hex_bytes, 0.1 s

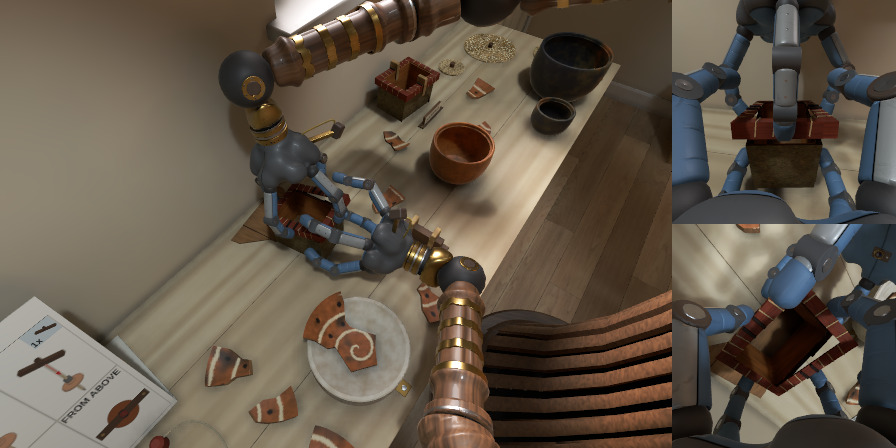R -71 604 446, 24 96 -14, -49 0 -87, 110, tips 0 -63 179, 78 3 178, -1 67 179, -79 3 178. L -30 603 419, -87 0 49, 35 -71 62, 146, tips 0 82 179, 81 0 179, 0 -84 179, -84 0 179. Base. Camera 720, -1 83 55, 100 2 0

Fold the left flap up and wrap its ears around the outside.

8017FE80D80B7E480584080080080080080080080080080080080080080080080080080080040E800800800800800800800800800800800800800800800
